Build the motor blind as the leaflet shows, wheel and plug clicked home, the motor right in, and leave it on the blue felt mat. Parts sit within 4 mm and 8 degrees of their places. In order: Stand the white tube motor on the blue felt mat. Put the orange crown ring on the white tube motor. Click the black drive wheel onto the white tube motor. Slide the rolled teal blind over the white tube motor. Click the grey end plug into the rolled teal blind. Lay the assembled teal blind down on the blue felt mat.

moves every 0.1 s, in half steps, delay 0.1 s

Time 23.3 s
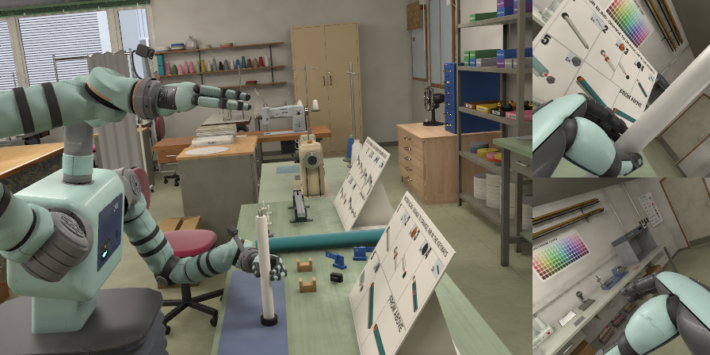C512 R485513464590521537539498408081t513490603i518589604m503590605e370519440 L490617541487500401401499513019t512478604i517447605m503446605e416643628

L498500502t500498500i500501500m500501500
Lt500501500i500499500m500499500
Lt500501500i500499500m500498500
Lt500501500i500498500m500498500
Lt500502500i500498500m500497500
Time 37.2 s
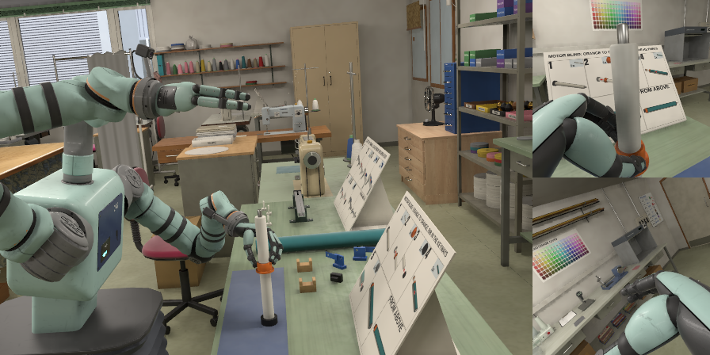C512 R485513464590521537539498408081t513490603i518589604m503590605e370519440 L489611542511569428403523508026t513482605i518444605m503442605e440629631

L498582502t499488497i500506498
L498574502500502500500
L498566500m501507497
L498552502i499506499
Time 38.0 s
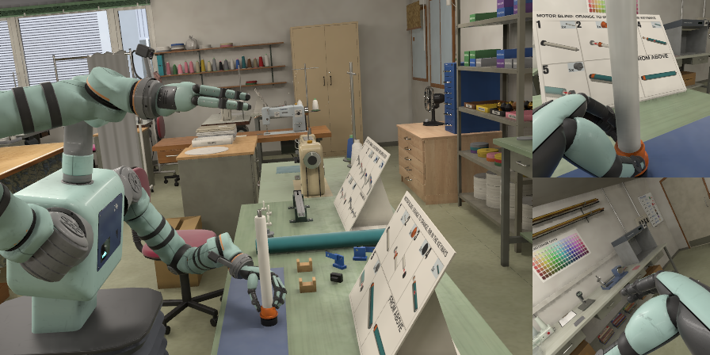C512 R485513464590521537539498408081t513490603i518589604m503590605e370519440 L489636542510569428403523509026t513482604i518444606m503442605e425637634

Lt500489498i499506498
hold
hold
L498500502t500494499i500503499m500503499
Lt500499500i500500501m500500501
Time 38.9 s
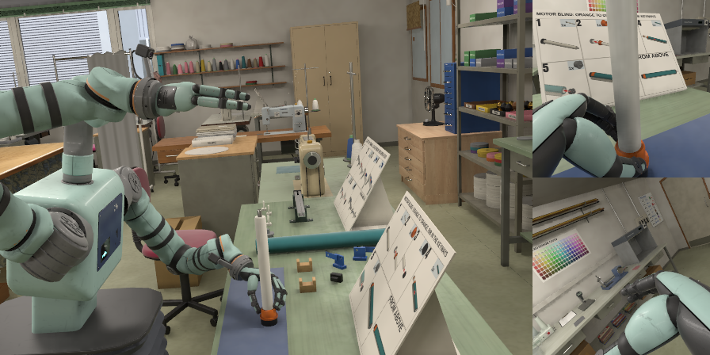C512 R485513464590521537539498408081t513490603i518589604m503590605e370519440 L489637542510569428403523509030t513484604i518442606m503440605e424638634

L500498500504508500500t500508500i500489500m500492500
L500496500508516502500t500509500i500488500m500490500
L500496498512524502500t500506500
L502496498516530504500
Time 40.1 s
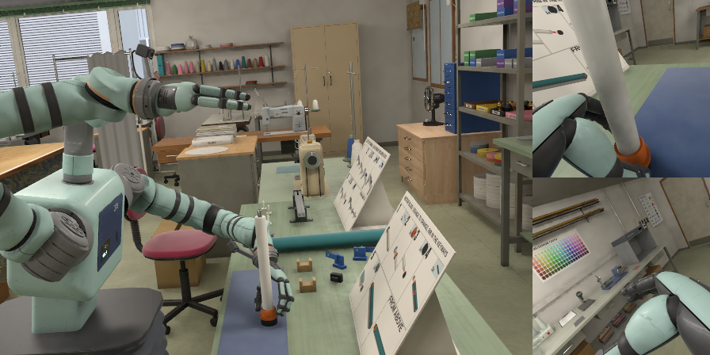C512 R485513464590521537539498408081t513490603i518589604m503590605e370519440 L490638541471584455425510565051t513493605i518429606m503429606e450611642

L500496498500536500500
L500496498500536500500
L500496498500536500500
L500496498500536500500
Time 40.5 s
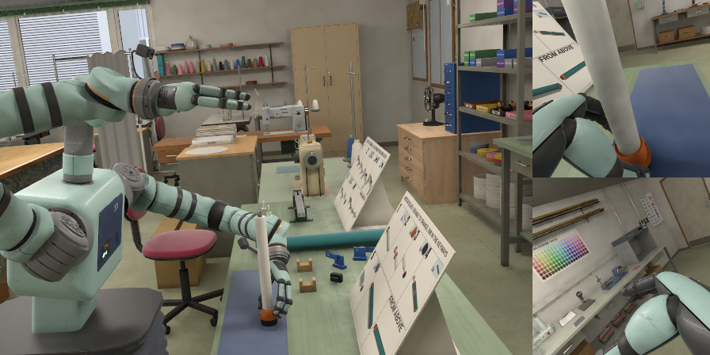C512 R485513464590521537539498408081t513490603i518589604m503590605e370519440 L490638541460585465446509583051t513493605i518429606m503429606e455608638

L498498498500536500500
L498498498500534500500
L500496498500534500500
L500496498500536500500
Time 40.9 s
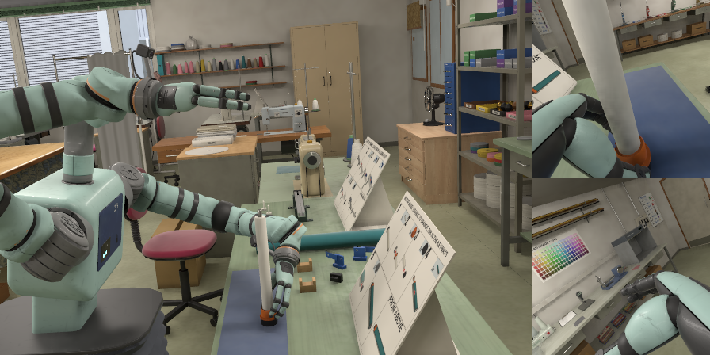C512 R485513464590521537539498408081t513490603i518589604m503590605e370519440 L490638540452584476470509595051t513493605i518429606m503429606e459607631

L498496498500536500500
L498496498500536500500
L498496498502536500500
L498496498502534498500
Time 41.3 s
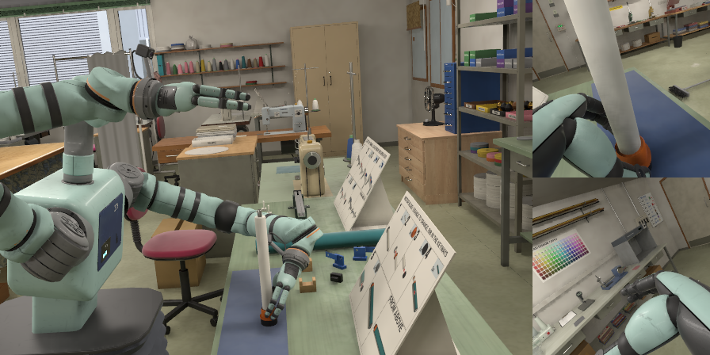C512 R485513464590521537539498408081t513490603i518589604m503590605e370519440 L490637540447584490497510599051t513493605i518429606m503429606e463604621

L498498500500528498500
L498498500500522500500
L498496500502512500500
hold
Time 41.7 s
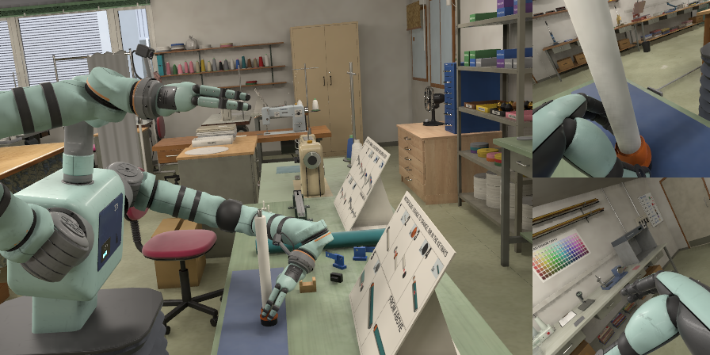C512 R485513464590521537539498408081t513490603i518589604m503590605e370519440 L490638540446584501517510598051t513493605i518429606m503429606e466601612

hold
hold
L498498502t500494500i500503500m500505500
L498500502
L498500504500492500500i500504500m500505500
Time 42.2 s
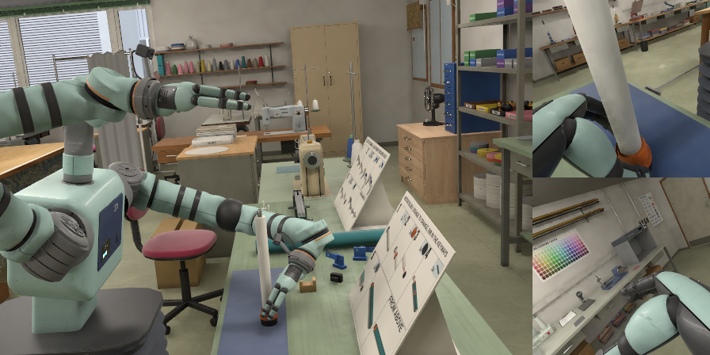C512 R485513464590521537539498408081t513490603i518589604m503590605e370519440 L490637540447584502517509598049t513492605i518430606m503430606e466600611

L498498504500480500500t500496500i500505500m500506500
L496496504498472500500t500496500i500505500m500506500
L496496506498466500500t500496500i500506500m500506500
L496496506500464500500t500496500i500507500m500506500
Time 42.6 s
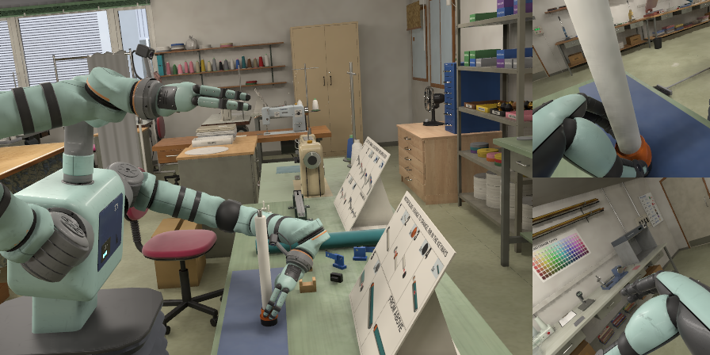C512 R485513464590521537539498408081t513490603i518589604m503590605e370519440 L490638540447584495504509600037t513486605i518435606m503437606e465603617

L498496504500464500500t500496500i500507500m500506500
L498496504498464500500t500499500i500507500m500506500
L496496504498464500500t500497499i500503499m500501499
L496496504500464500500t500492498i500504498m500501498
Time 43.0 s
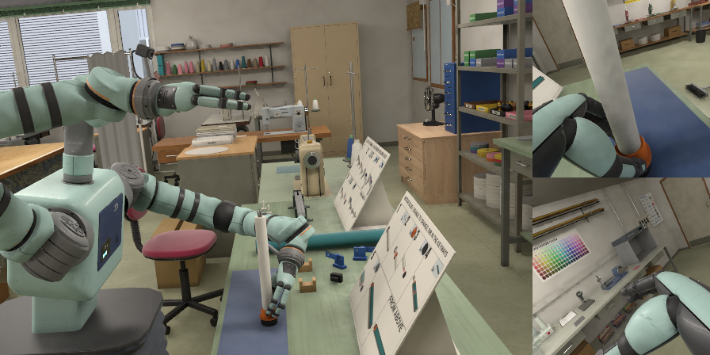C512 R485513464590521537539498408081t513490603i518589604m503590605e370519440 L490638541450585480477509597029t513484605i518442606m503443606e461606627

L496496506500464500500t501487498i500506498m500502499e484498540
L496496506500464500500t501487498m500503499
L496496504500464500500i500507498
L496498502498464500500t501489498i499508498
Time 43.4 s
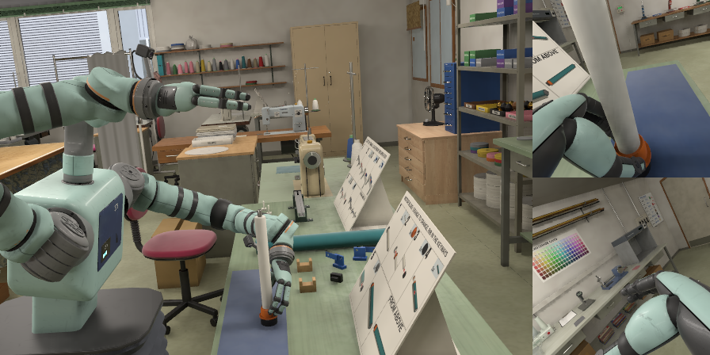C512 R485513464590521537539498408081t513490603i518589604m503590605e370519440 L490637541458585468451508587028t513483604i518441605m503443605e457606636

L496498504498462500500
L496496504500462500500
L496498502500464500500
L496498502500464500500
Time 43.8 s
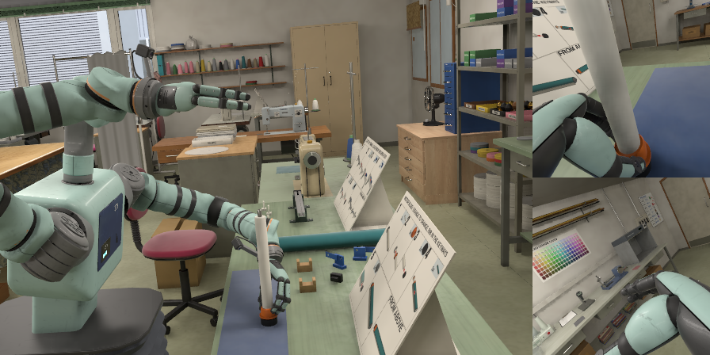C512 R485513464590521537539498408081t513490603i518589604m503590605e370519440 L490637541469584457428509569028t513483604i517442605m503443605e454605642

L496498502500464500500
L494498502500464500500
L494496502500464500500
L496496500500464500500
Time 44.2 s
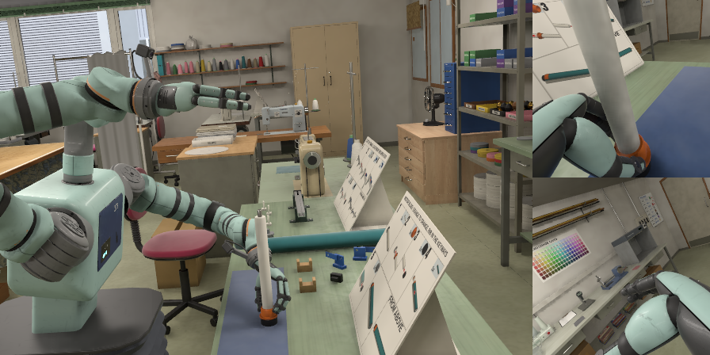C512 R485513464590521537539498408081t513490603i518589604m503590605e370519440 L489637541481584450412508547028t513482604i517442605m503443605e450610643

L496498500500462498500
L496498500500462498500
L496498500500464500500
L496498500500464500500
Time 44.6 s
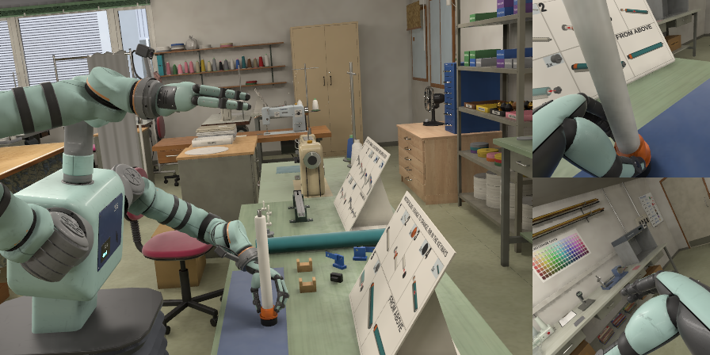C512 R485513464590521537539498408081t513490603i518589604m503590605e370519440 L489637541497584446403509520028t513483604i517442605m503443605e446618639

L496498500502462500500
L494498500502462500500
L494498500502464500500
L496500500502470500500
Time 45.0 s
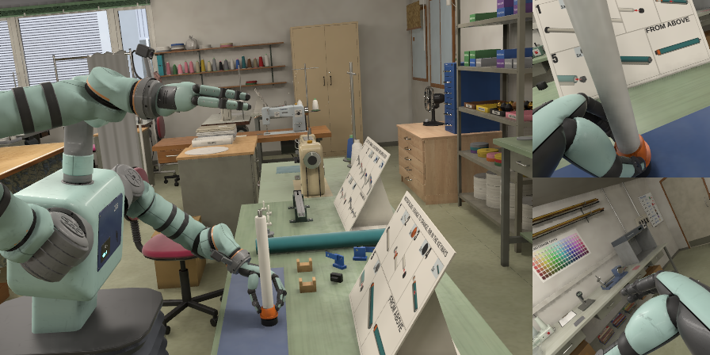C512 R485513464590521537539498408081t513490603i518589604m503590605e370519440 L489637541512584447401509492028t513483604i517442605m503443605e443627631

L496500500500478500500
L496498500500488500500
hold
hold
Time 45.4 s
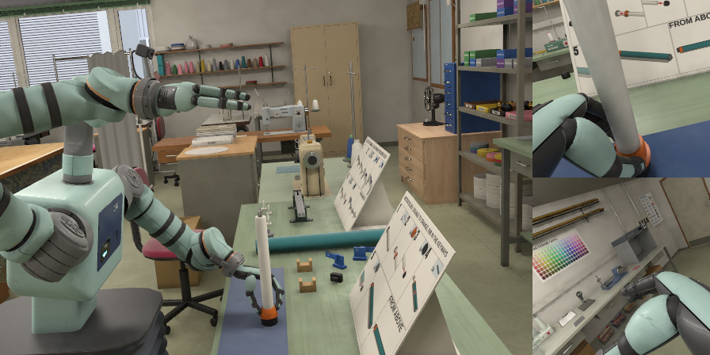C512 R485513464590521537539498408081t513490603i518589604m503590605e370519440 L489637541520584450403509476028t513483604i517442605m503443605e440632624

hold
hold
hold
L498500500
hold
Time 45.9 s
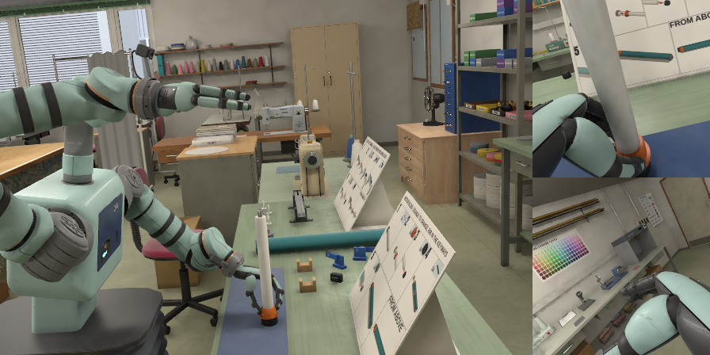C512 R485513464590521537539498408081t513490603i518589604m503590605e370519440 L489637541520584450403509475028t513482604i517442605m503443605e440632624

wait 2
Lt500494499i500504499m500502499
L498498502t499500500i500501500m500501500
Lt500501500i500499500m500499500
L498498500t500502500i500498500m500498500
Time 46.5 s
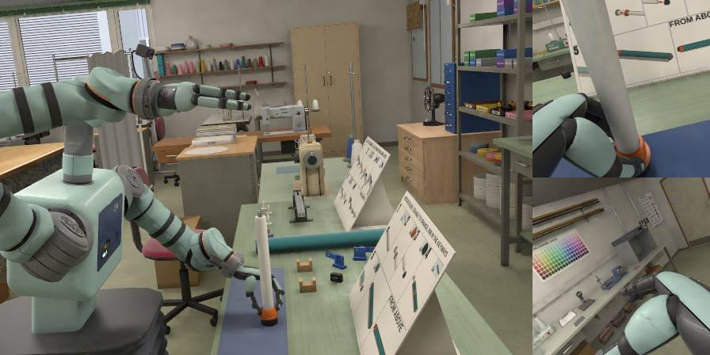C512 R485513464590521537539498408081t513490603i518589604m503590605e370519440 L489638541520584450403509476029t513483604i517441605m503443605e439632624

Lt500502500i500498500m500497500
L498496504t500503500i500497500m500497500
L492492516t500507500i500492500m500490500
L486486530t500507500i500491500m500490500
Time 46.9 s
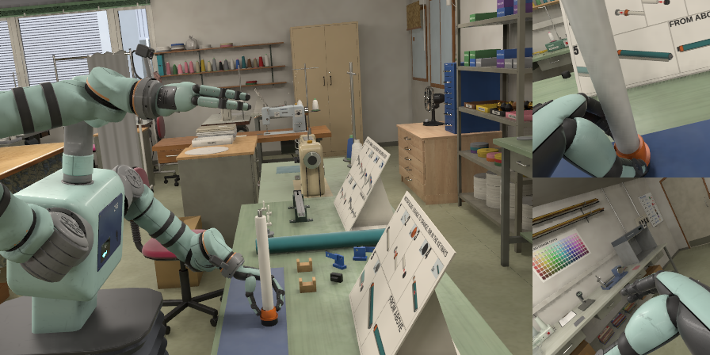C512 R485513464590521537539498408081t513490603i518589604m503590605e370519440 L489638541520584450403509476034t513486605i517439605m503440605e439632624

L482478544
L478472552t500502500e486494542
L476460558m501499500e488488542
L484450560e494484540
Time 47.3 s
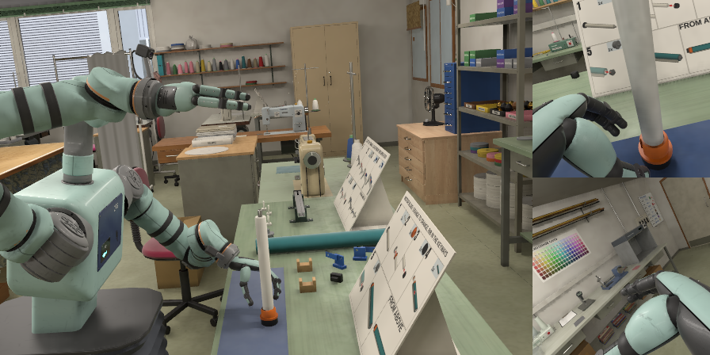C512 R485513464590521537539498408081t513490603i518589604m503590605e370519440 L486634550520584450403509476049t512492605i517430605m503430605e436632631

L506452554504500502500e506476534
L534462546506500502500e520468528
L564476536506502504500e530460524
L586488530506502504500
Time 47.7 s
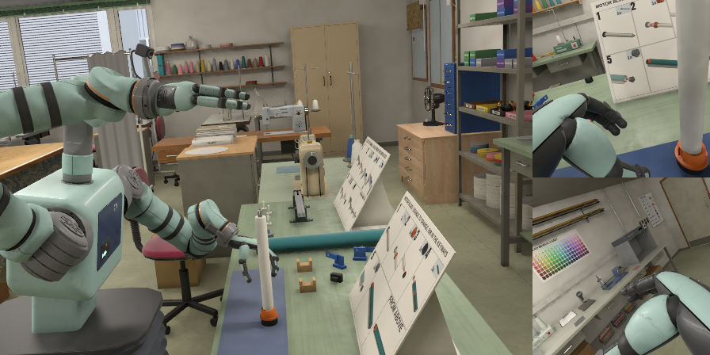C512 R485512464590521537539498408081t513490603i518589604m503590605e370519440 L487624562519586452403509476049t512492605i517430605m504430605e437627639

L596492528508502504500
L598492528508502504500
L596492528508502504500
L596492528508502504500
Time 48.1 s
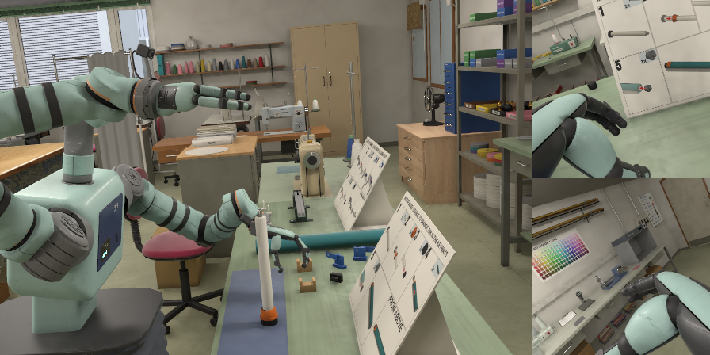C512 R485513464590521537539498408081t513490603i518589604m503590605e370519440 L508623568515589457403506478049t512492605i517430605m504430605e445618641

L596492526508502504500
L596492526508502502500
L598494526508502502500
L598494526508502502500
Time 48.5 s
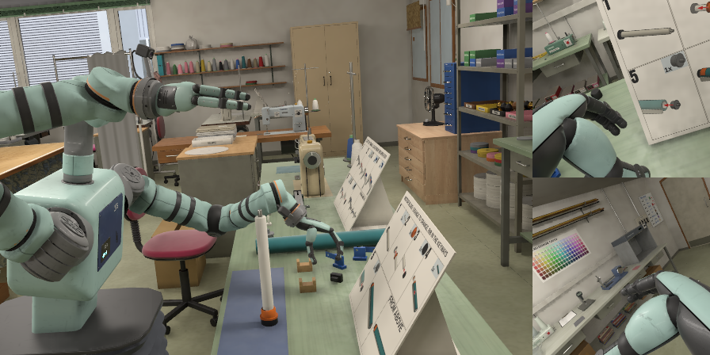C512 R485513464590521537539498408081t513490603i518589604m503590605e370519440 L529622574510592462402503481049t512492605i517430605m504430605e454610637

L596494526508502502500
L592494526508502502500
L578494522508500502500
L558494516506500500500
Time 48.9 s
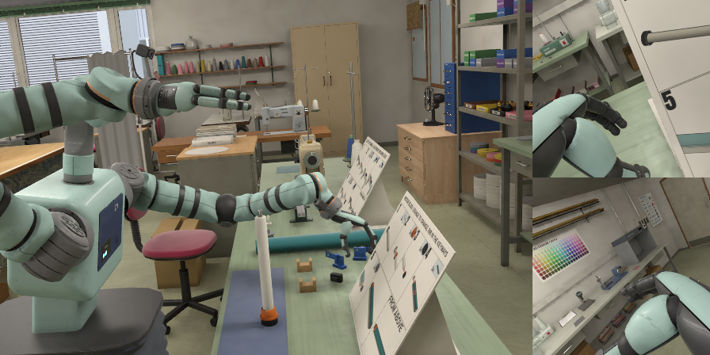C512 R485513464590521537539498408081t513490603i518589604m503590605e370519440 L551622579506594467401500483049t512492605i517430605m504430605e463600627

L530496508504500498500
hold
L498498502
hold
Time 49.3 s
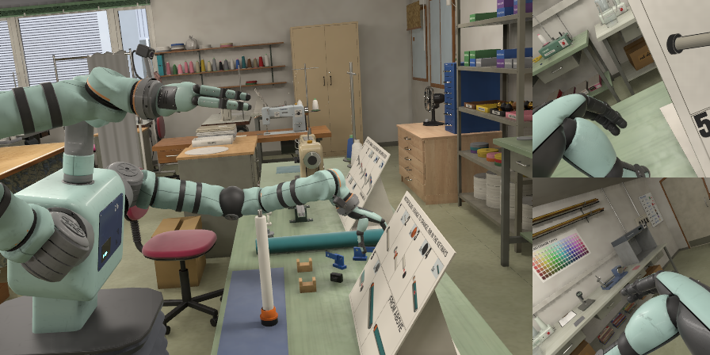C512 R485513464590521537539498408081t513490603i518589604m503590605e370519440 L559621581505595469401500483049t512492605i517430605m504430605e467594621

L498498502 B501500500
B507504500
B517512500
B529519499
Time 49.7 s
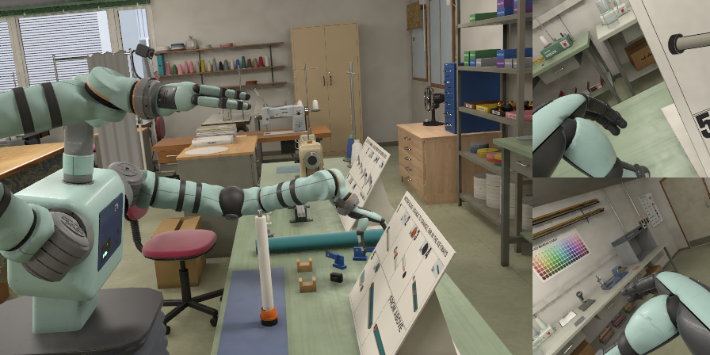C512 R485512464590521537539498408081t513490603i518589604m503590605e371519441 L560621582506595470401501483049t512492605i517430605m504430605e468594622

B539525499
B546529499
B549531499
B548530500
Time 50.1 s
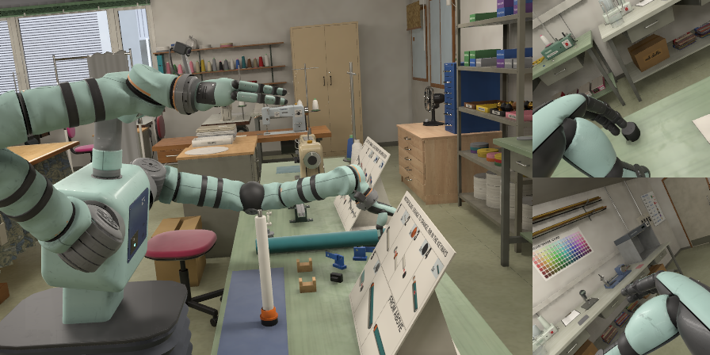C512 R502513475590521537538498408081t513490603i518589604m503590605e388518451 L577621592505595469401500483049t512492605i517430605m504430605e485594632

B544528500
B536523499
B525516499
B513508500
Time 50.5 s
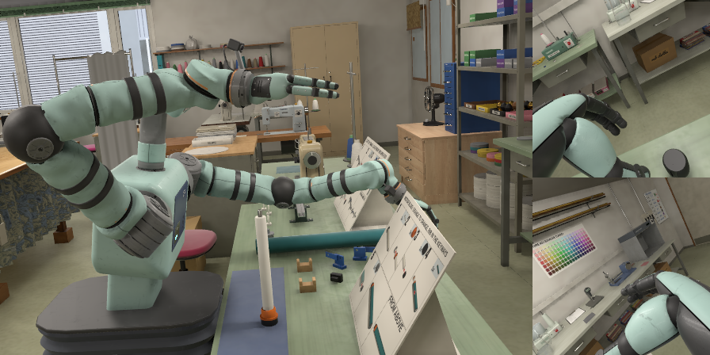C512 R522513487590522537538498408081t513490603i518589604m503590605e406519463 L597622604505595469401500484049t512492605i517430605m504430605e504594644

hold
hold
hold
hold
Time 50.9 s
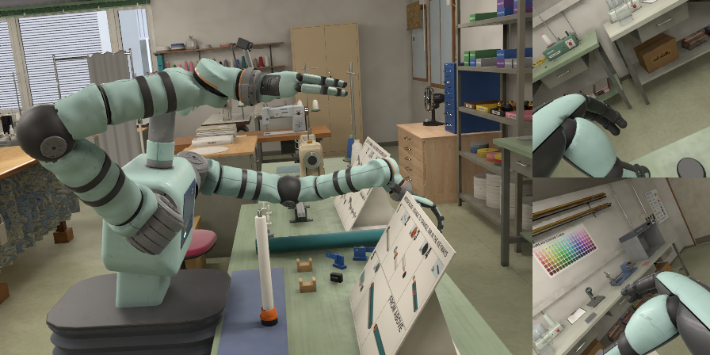C512 R524512488591521537538498408081t513490603i518589604m503590605e409519465 L599621605506595470401501484049t512492605i517430605m504430605e507595646

hold
hold
hold
hold
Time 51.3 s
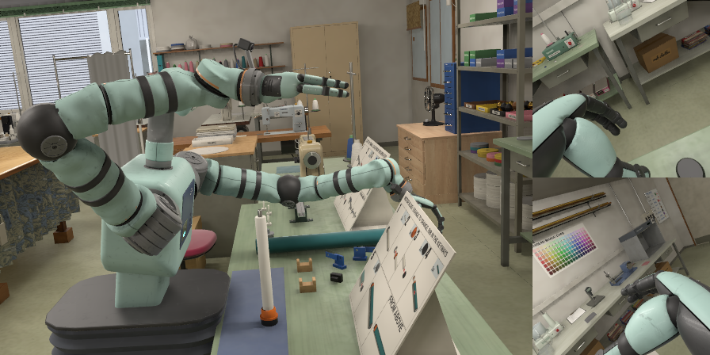C512 R525513488590522537538498408081t513490603i518589604m503590605e410519465 L600622605505595469401500484049t512492605i517430605m504430605e507594645

hold
L496500498
L492518484502502494500
L484540466502504490500
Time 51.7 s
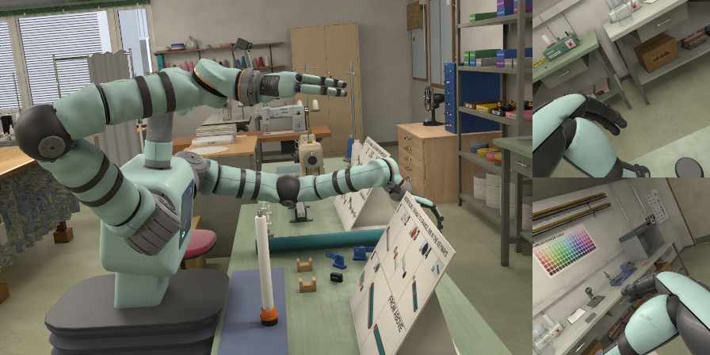C512 R524512488590521537538498408081t513490603i518589604m503590605e409519465 L599621605505595470401500484049t512492605i517430605m504430605e507595645

L478554454504504486500
L476562450504504484500
L482558462502504488500
L488548478502504492500
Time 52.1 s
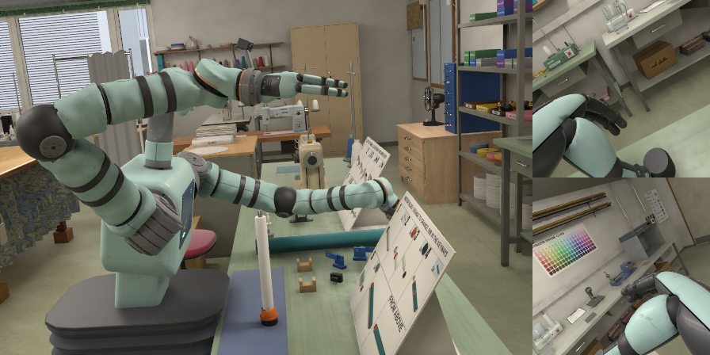C512 R524513488590521537538498408081t513490603i518589604m503590605e409519465 L596633596514595472401511487049t512492605i517430605m504430605e504604645

L494534492
L496524498
hold
L498500502
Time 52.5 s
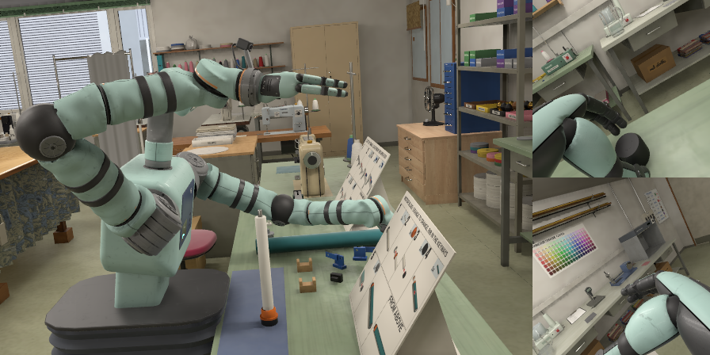C512 R524513488590521537538498408081t513490603i518589604m503590605e409519465 L595642593517595473402514488049t512492605i517430605m504430605e501609643

L498496502
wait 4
L498494502
hold
hold
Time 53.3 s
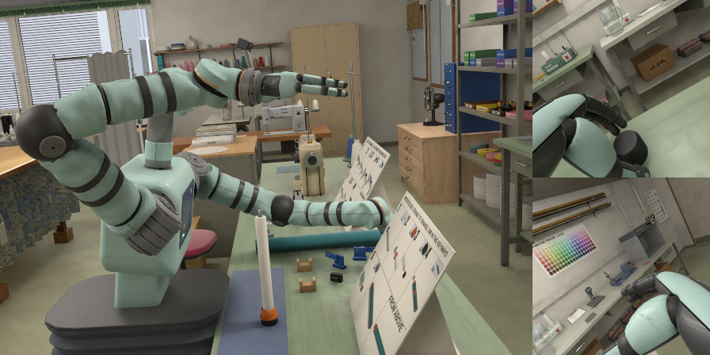C512 R524513488590521537538498408081t513490603i518589604m503590605e409519465 L595642593517595473402514488049t512492605i517430605m504430605e501609643

hold
R498504500494494500500e516518474 L500500500t500495500i500505500m500505500
R500514498486486502500e526540448 L500500500500498500500
R504522496480480504500e532552438 Lt500495500m500505500
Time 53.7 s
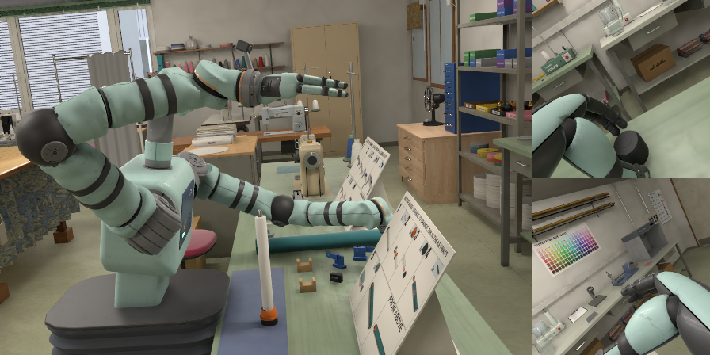C512 R524514488589523539541495409081t513490603i518589604m503590605e410521462 L595643593517595473402514488045t512490605i517432605m504432605e502609643

R506526496476478504500e532554444 L498498500t500496500i500505500m500505500
R506528498476476504500e520542460 Lt500496500i500505500m500505500
R506528500474474504500 Lt500496500i500505500m500505500
R504526502474474504500 Lt500496500i500506500m500505500
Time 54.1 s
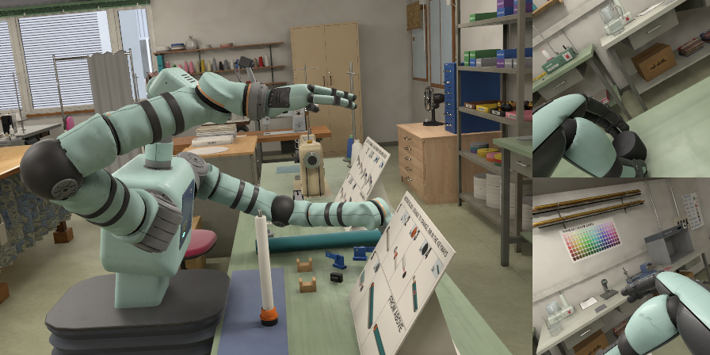C512 R526521487580534549557481420081t513490603i518589604m503590605e415531451 L595643593517595473402514488034t513485605i517438605m504438605e502609642

R504528500474474504500 Lt500496500i500506500m500505500
R506528498474474504500 Lt500500499i500506500m500505500
R506528498474476504500 Lt500496499i500502499m500501499
R506528498476476504500 Lt501490499i500504499m500501499
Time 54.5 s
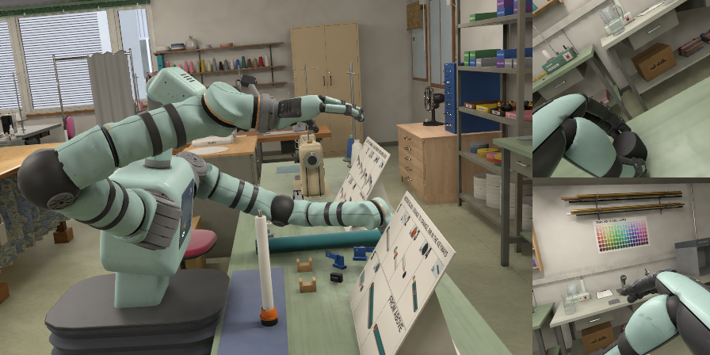C512 R527528487568547556572469438081t513490603i518589604m503590605e414535449 L595643593517595473402514488030t513485605i517443606m504442606e501609642

R506526498474474504500 L498494502t501485497i500505498m500502499
R506526500474474504500 L498474502500504500500i500507498m500503499
R506526500474476504500 L496450502500508500500t501487497i500509498m500505499
R506528500474476504500 L490432500500510500500
